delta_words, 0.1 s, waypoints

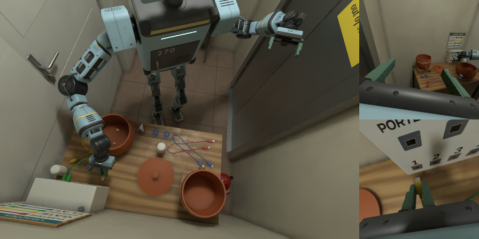R -324 1010 81, -10 81 -57, -98 1 18, 15. L 526 619 601, -40 7 -91, -89 19 41, 110. Base. Camera 1103, 7 93 37, 100 -7 0

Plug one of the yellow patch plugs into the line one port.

R left 5 down 11 near 11 tipnear 1 ccw 3 close 15 L up 1 tipnear 1 tipright 1 B500500500
